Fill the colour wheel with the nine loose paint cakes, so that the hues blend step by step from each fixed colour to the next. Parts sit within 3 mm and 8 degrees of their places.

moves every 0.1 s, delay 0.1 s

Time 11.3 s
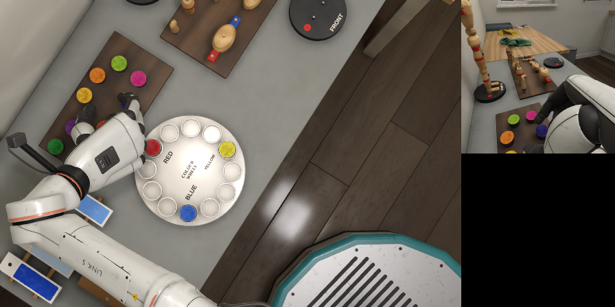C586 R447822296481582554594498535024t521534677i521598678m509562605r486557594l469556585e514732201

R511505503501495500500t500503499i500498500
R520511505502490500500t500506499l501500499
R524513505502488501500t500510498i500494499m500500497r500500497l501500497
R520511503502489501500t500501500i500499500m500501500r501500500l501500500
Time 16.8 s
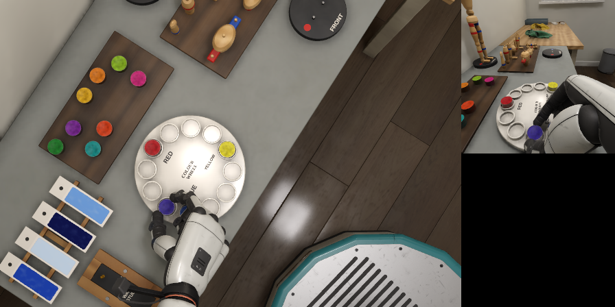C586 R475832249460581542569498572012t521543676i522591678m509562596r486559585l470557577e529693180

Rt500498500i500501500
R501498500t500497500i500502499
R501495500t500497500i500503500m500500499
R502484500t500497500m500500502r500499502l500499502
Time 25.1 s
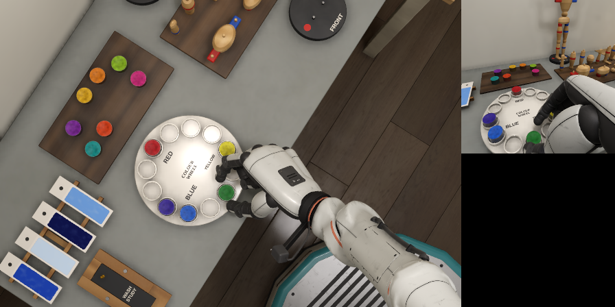C586 R503827258446583482465497594020t521537677i522595678m509562599r486558588l469557578e569681207

R469500517499494500500m500500503r500500503l501500502
R460497522500493500500m500501503r500500502l501500502
R456497524500493501500m500501502l500500502
R456498524500493501500l500500502
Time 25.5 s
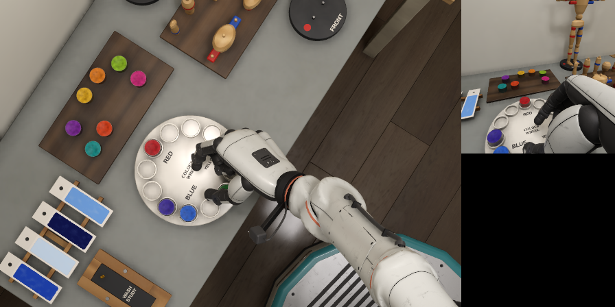C586 R490825264448582477456498590020t521537677i521596678m509561604r486557593l469557580e564684210

R455498525500494501500l500500502
R453497526501494501500l501500502
R454498525501494501500
R455498524501494502500l501499501
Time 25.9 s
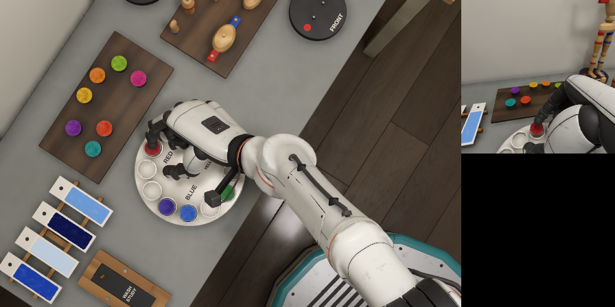C586 R470825275450581470447499585020t521537677i521596678m509562605r486557594l469557583e556693216

R457499524501494502500l500499501
R461501522501494501500l500499501
R469504517501495501500
R479506511501496502500
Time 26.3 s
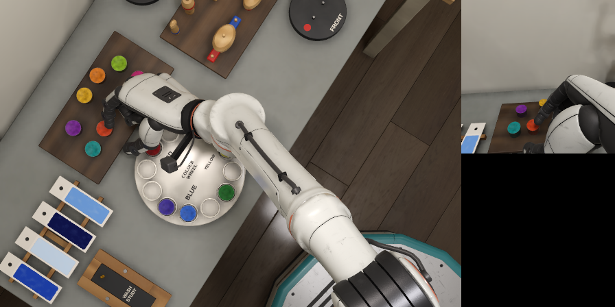C586 R451826285453581465438498578020t521537677i521596678m509562605r486557594l469556584e548706223

R490504506
hold
hold
R501498500500500500500
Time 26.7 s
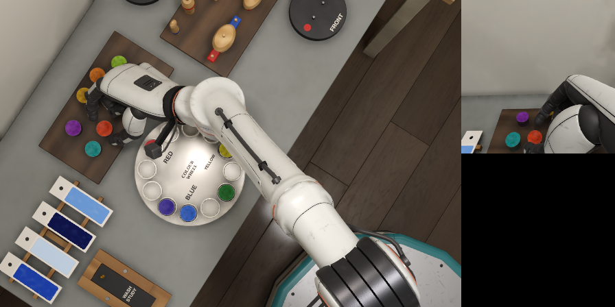C586 R445828288454581463435497576020t521537677i521596678m509562605r486557594l469556584e545712225

hold
hold
R501508500t500504500i500497500
R500515500t500506500i500495500
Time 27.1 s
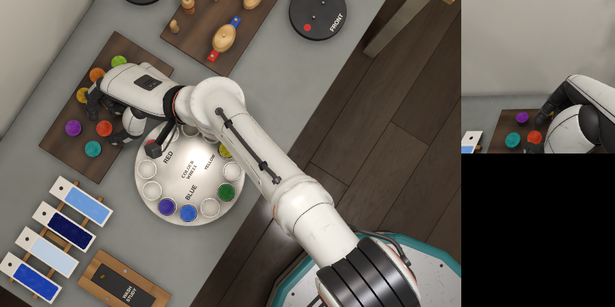C586 R445828288454581463435498576020t521537677i521596678m509562605r486557594l469556584e545712226

R500514500t500506500i500495500
R501506500t500505500i500495500
Rt500502499i500498499
Rt500505498i500494498m500500498r500500497l501500498
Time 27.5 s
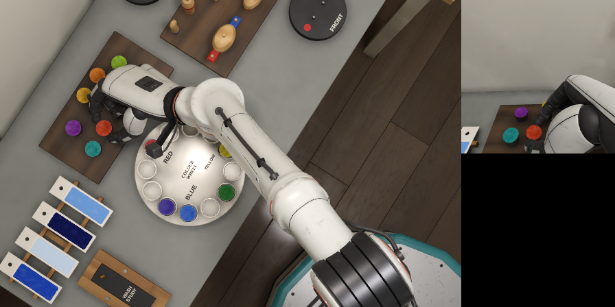C586 R445833288454581463435497576012t522543677i522592678m509562605r486557594l469556584e544716227

R501498499t500507498i501493498m500499495r500500496l501501496
R500495499r500500496
R500484499m500500495r500500496l501501496
R502475499500501500500m500500495r500500496l501501497
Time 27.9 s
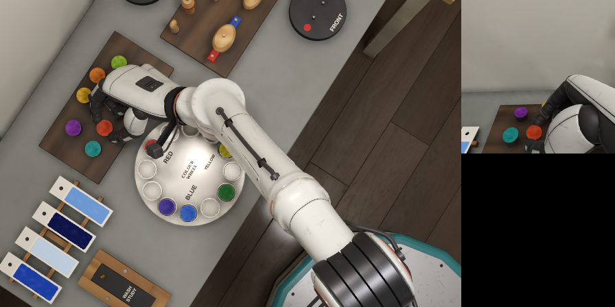C586 R445833288454581463435497576011t521543676i522590678m509561601r486557590l470556581e544715227

R509478499500505500500r500501496l501501497
R518491497500509500500m500500496r500501496l500501497
R527497495500513500500m500500496r500501496l500501497
R534497495500515500500
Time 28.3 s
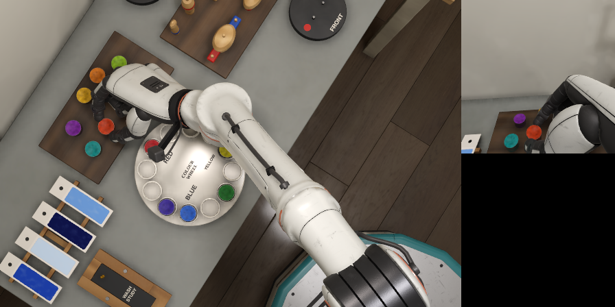C586 R448825288451581467441497580011t521544677i522590678m509561596r486558585l470558577e547707223

R538497494500515500500m500501496r499501496l500501497
R539500494500515499500
R537502494500515499500
R533503494500514499500t501507498m500502498r500502499
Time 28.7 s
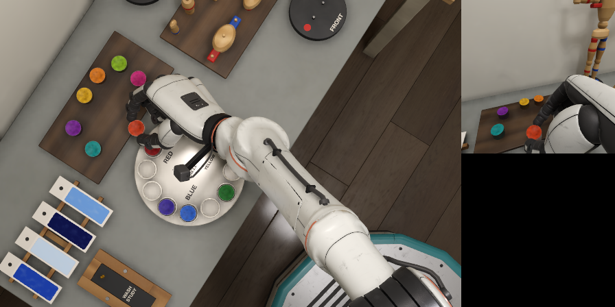C586 R464824287445581480461497592011t521544677i522590678m509562591r486559581l469559573e553696217

R526504495500513499500
R518504496500511500500
R509502497500506500500
hold
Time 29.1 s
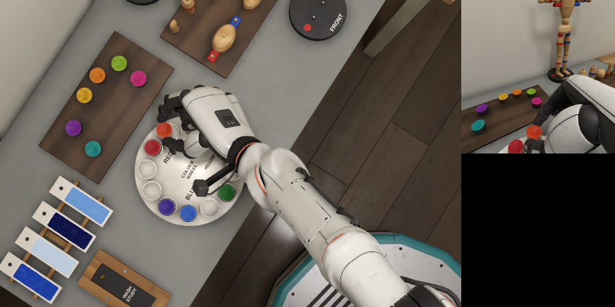C586 R475826286442581491480496598012t522544676i522590678m510564589r486560580l469559573e555691214

hold
hold
R500507499
R501514499t500505499i500495499m500499501
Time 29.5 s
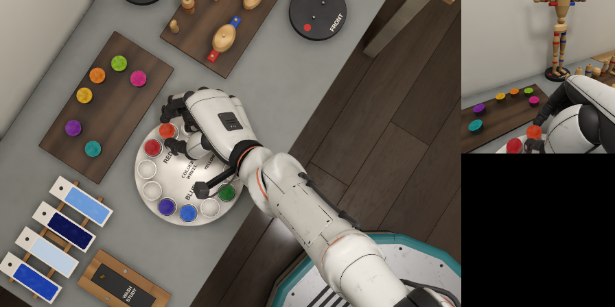C586 R476826285442581492482496598012t522544676i522590678m510564589r486560580l469559573e555691213

R501514499t500504499i500496499m500499502r499500501l500500501
R501508500m500499503r500500502l501499502
R501504500t500503499m500499503r500500502
Ri500496499m500499503r500500502l501499502
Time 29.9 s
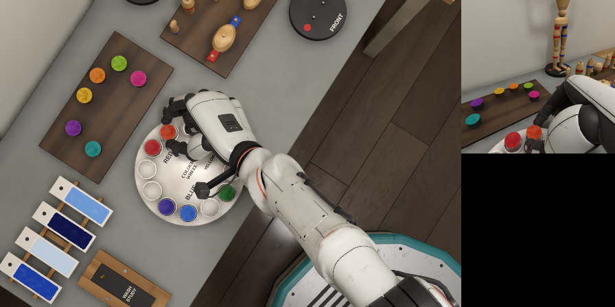C586 R476832285442581492482497598012t522544676i521591678m510563591r486560581l469559574e553694216

R501499499m499500503r500499502l501499502
Rr500499502
Ri500497499m500500502l500500502
Rt500503500m500500502r500500501l500500501
Rt500501500i500498500m500500501
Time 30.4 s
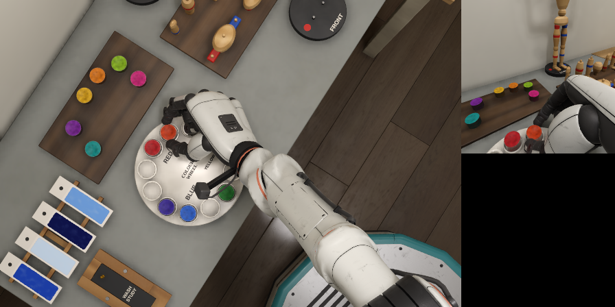C586 R476832285442581492482496598012t521543676i521591678m509562594r486559584l470557576e553695216

R500500499t500500499i500499500m500500499r500500499l501500499
Rt500499500i500501500r500500499
Rt500498500i500501500
R501499500t500498500i500503500
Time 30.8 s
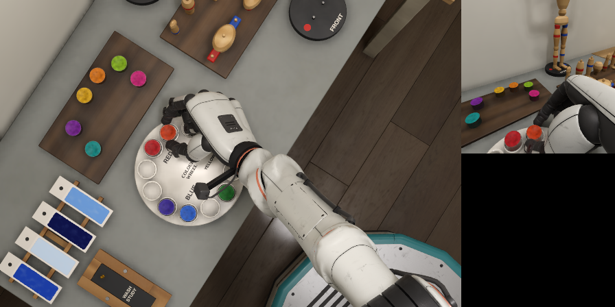C586 R476832285442581492482496598014t521542676i521592678m509562594r486559584l470557576e553695216

R501498500t500497500
R501491500t500497500m500500503r500499503l500499502
R501479499i500501500m499501505r500498504l500500504
R495478502500498500500t500498500m499501506r500497505l500500504
R484490508500494500500m500501505r500498504l500500504
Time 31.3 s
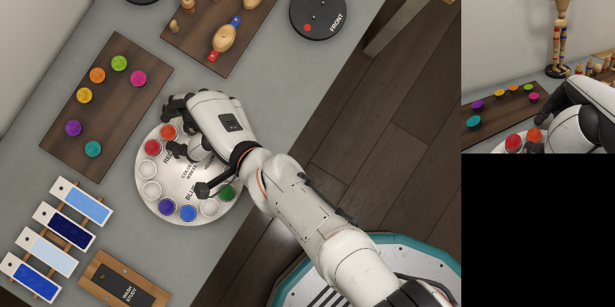C586 R476828285442581492482496598018t521539676i522595678m509562596r486558587l469557578e554692214

R473499514500490500500m500500503r500500503
R465499518499488500500m500500503r500500503l500500502
R460496520500488500500m500500503r500501502l501500502
R458497521500489500500m500500503r499501502
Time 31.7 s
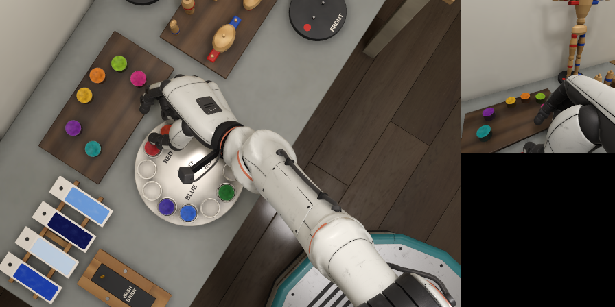C586 R465826290444581484469497595020t521538676i522596678m509562601r486556591l469557582e552697217

R457497521500490501500m500500503r499501502l501499501
R458499521500489501500l500499501
R459500520501488501500r500500501
R466504517501490501500
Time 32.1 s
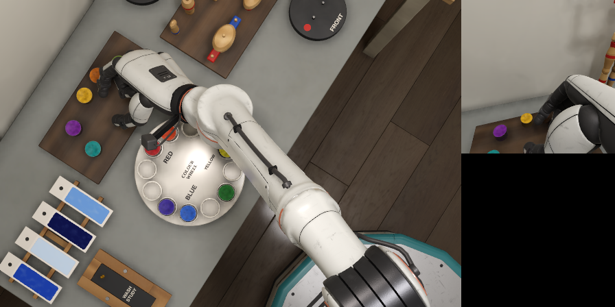C586 R447826298448581473453498588020t521538676i522596678m509562605r486557594l470556584e545710224

R474506513501492502500
R485505507500495502500
R495501502500498501500
hold
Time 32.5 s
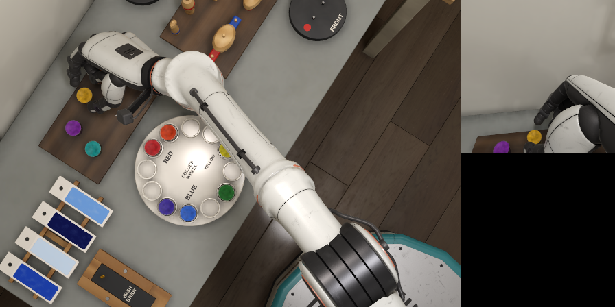C586 R435828304451581466441498581020t521538676i522596678m509562605r486557594l469556584e541725230

hold
R501508500i499499500
R501515500t500504501i499495500
R501514500i500495500
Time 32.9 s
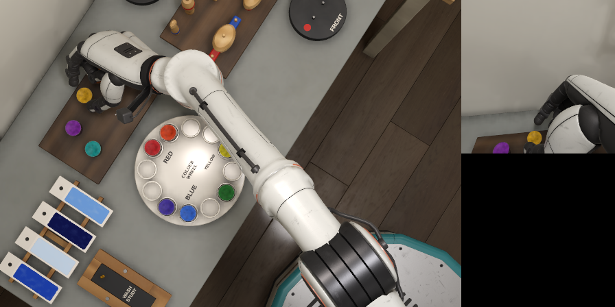C586 R435829304451581467441498581020t521538676i522596678m509562605r486557594l469556584e541726230

R500506500t500504500i500494500
R501501499t500501500i500498500
R501499499t501505499i501495499m500500499r500501498l501500499
R501497499t501508498i501492498m500499495r500500496l501501496
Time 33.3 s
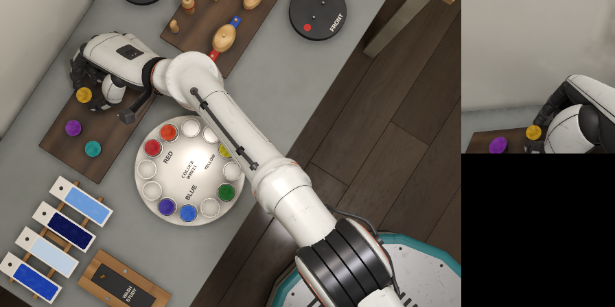C586 R435834304451580467441498581014t521541677i521591678m509562605r486557594l469556584e540729231

R501494499r500500496
R501484499t501508498i501493498m500500495r500500496l501501496
R502475499501501500500t500507498m500500495r500500496l501501497
R511479496501505500500r500501496l501501497
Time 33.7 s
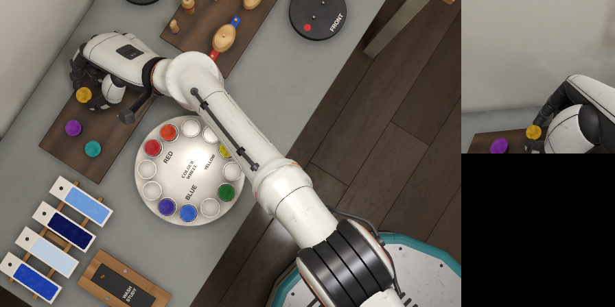C586 R435831304451580467441498581011t522543676i522589678m509562600r486557589l470557580e541727230

R522490491500509500500m500500496r500501496l500501497
R531497488500512500500m500500496r500501496l500500497
R536497487500513500500m500500496r500501496l500501497
R539499485500513499500m500500496r500501496l500501497
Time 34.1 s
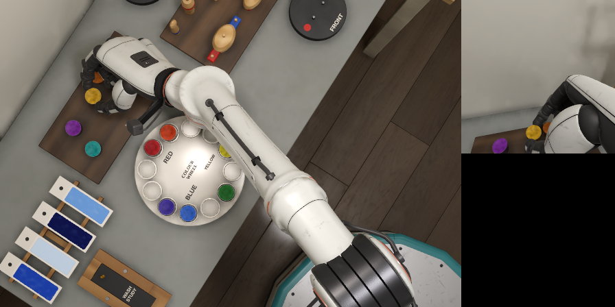C586 R443825302447580474452496588011t521543676i522589678m509562595r486558584l470558576e544713225

R539500485499512499500
R539501485499512499500t501507499m500501497r499502498l500501498
R538501485500511499500
R539501485500512499500
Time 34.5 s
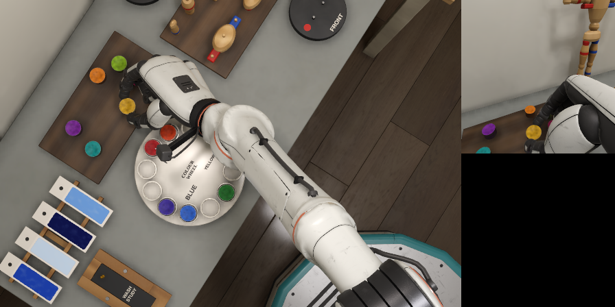C586 R459824297443581485470496595011t521543676i522589678m510562590r486559581l469559573e550700219

R542500484499513499500m500501500r500502499
R546500483500514499500
R547501483500515499500
R545503483500516499500
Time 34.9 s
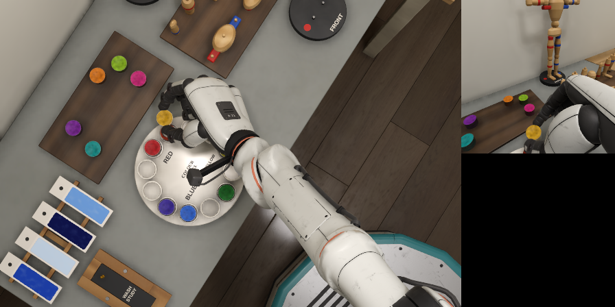C586 R478824291441581497490496599012t521543677i522589678m510563589r486561580l469560572e555690213

R537504486500515500500
R528505489500513499500
R518503493500510499500
R508501497
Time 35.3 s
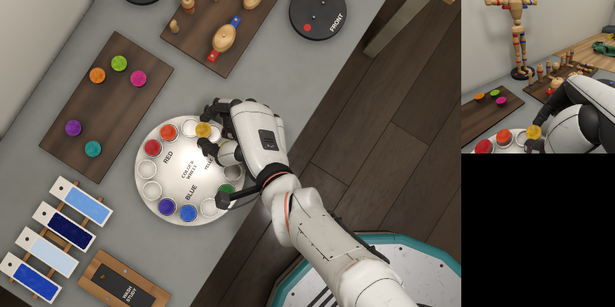C586 R494826285443581511512496599012t521543677i522589678m510564589r486561579l469560572e558685208

hold
hold
hold
R502507500
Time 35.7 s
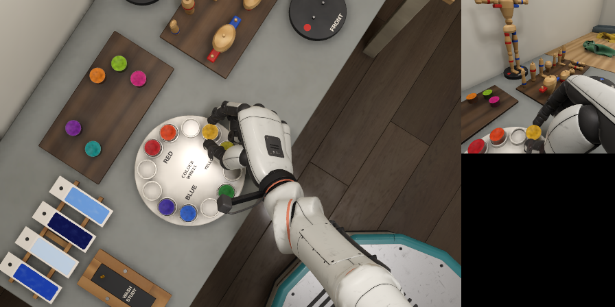C586 R496826285444582513516496599012t521543677i522589678m510564589r486561579l469560572e557685207

R502514499t501506499i500495499r499500501l501499501
R502514499t501505499m500500502r500499501
R501509499i500496499m500500503r500499502l501499502
R501504500t501504499m500499504r500499502l501499502
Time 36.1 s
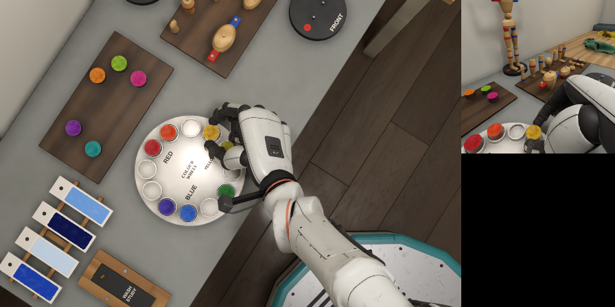C586 R497831285444582513516496599012t522543677i522590678m510564590r486561580l469559573e555688210

Rt500504499r500499503l501499502
R501499499m499500503l501499502
hold
Rm500500502r500500501l500499502
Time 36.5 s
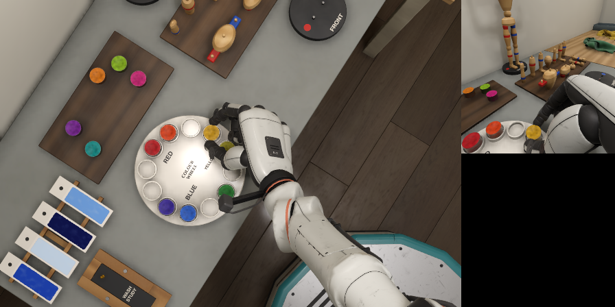C586 R497832285444582513516496599012t522543677i522590678m509563594r486559584l470558576e555689211

Ri500496499
Rt500502500i500498500l501500500
R501500499t501500500i500499500m500500499r500500499l500501499
Rt500499500i500501500
Rt500498500i500501500
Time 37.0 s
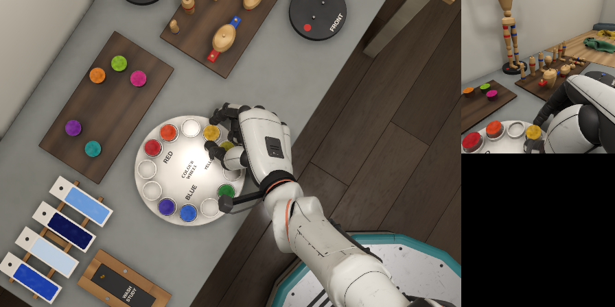C586 R497832285444582513516496599013t522542677i521591678m510562594r486559584l469558576e555689211

R501499499t500498500i500502500l501500500
R501498499t500497500i500503500
R501490499t500496500i500504500m499500501r500500501l501499501
R501478500m499500503r500498504l500499502
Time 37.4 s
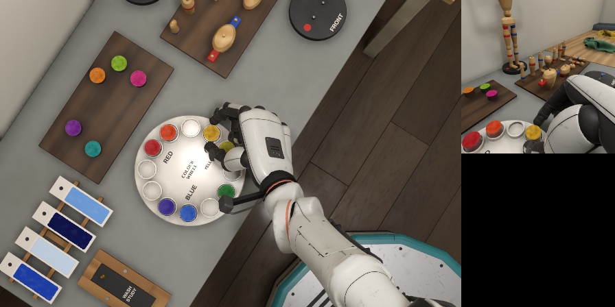C586 R497832284444582513516496599017t522539677i522593678m510562594r486559584l469558576e555689211

R495478502500501500500r500498507l500500504
R486490507500502500500t499500500m500500503r500499507l500500504
R475499512500502501500m500500503l500500504
R467499517500503501500m500500503r500500503
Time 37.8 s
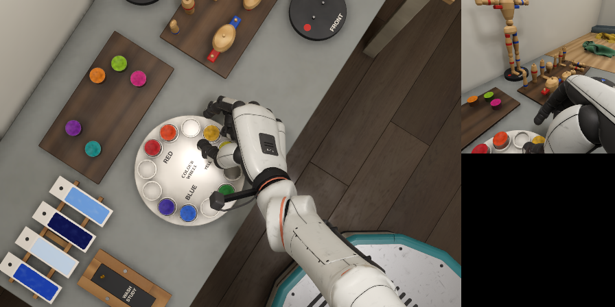C586 R493826287444581514518496598021t522537677i522596678m509562597r486557591l469557581e556685207

R460496520500504501500m500500503l500500502
R458497520500504501500m500500503l501499502
R457498521500503501500m500500503
R457499521501503501500m500500503
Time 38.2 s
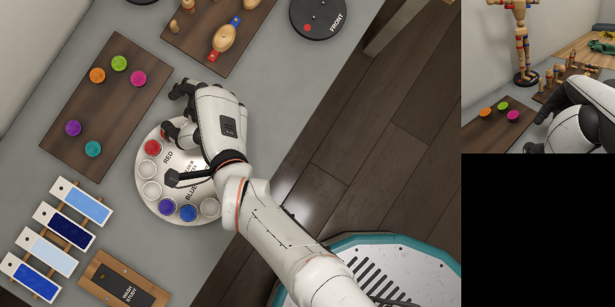C586 R475825296443581516523497597020t521537677i522596678m509562601r486557593l469556584e548691208

R458498522501504501500m500500503l500499501
R456498522501504501500m500500503
R458499521501504500500
R461501520501504501500
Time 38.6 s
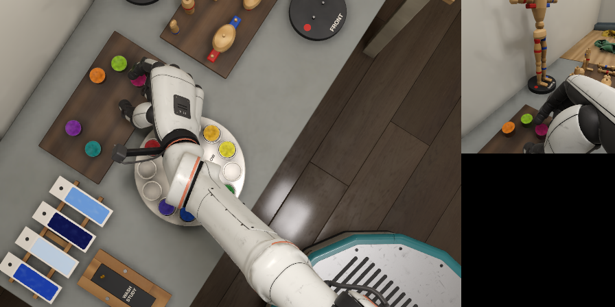C586 R455825305443580519528497596020t521537677i522596678m509561604r486557593l469555585e539701211

R467503516500504501500
R476506512500503501500
R486506507501502501500
R496503503
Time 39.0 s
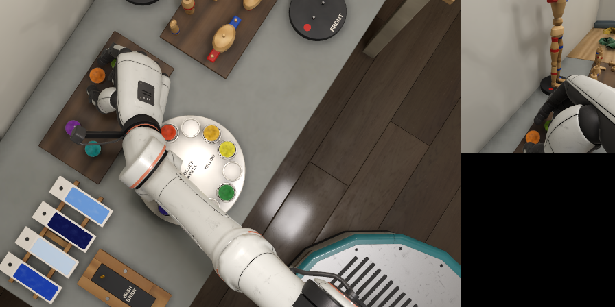C586 R442828312443580521532498595020t521537677i522596678m509561605r486557593l469555585e532712213

hold
hold
hold
R501499500
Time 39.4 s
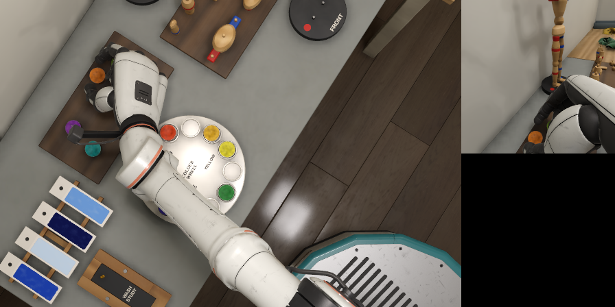C586 R442828312443579522533497594020t521537677i522596678m509561605r486557593l469555585e530714214

R501500500t500504500i500496500
R501507500t500506500i500494500
R502514500t500506500i500493500
R502513500t500501499i500497499
R501506500t500505498i500494498m500501499r500500499l501501498
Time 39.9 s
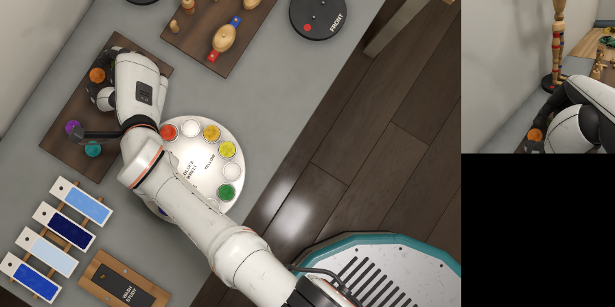C586 R442832312443579522533497594012t521543677i522591679m509561605r486557593l469555585e530716214

Rt501508498i501492498m500500495r500500496l501501496
hold
R501498499m500500495r500500496l501501496
R501495499t500507499m500500496r499500496l501501497
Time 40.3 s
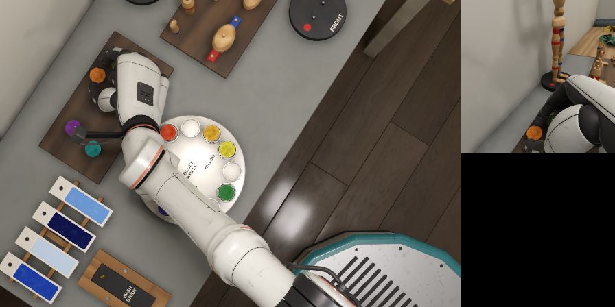C586 R442833313443579522533497594011t522543676i522589678m509562601r486557590l470556581e529717215

R501484500m500500496r499500496l500501497
R503475499m500500496r500501496l500501497
R510480494500501500500t501508498m500500496r500501496l500501497
R519491489500501499500m500500496l500501497
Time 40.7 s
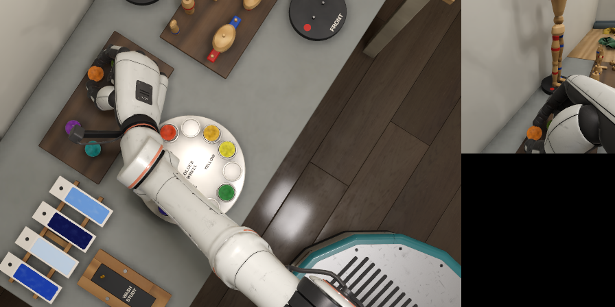C586 R442828312443579522533497594011t521543677i522589678m509562596r486557585l470557577e531713213

R529497483500502499500m500501496r499501497l500501497
R538496479i501492498
R543497476499502500500m500501497r500502498l500501498
R544499476499502499500m500501498r500502498
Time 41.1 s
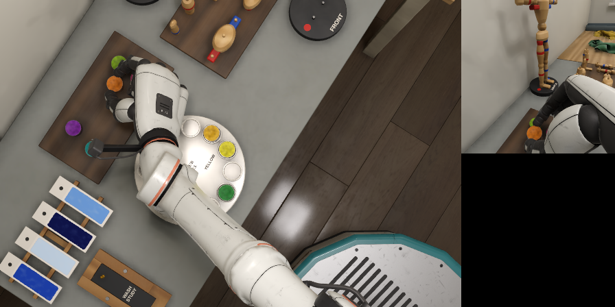C586 R454825306444579524536497593011t521544677i522590678m509563591r486558582l469559574e536703210

R544501475499502499500
R543501476500502499500
R543502476499502499500
R538503479499502499500
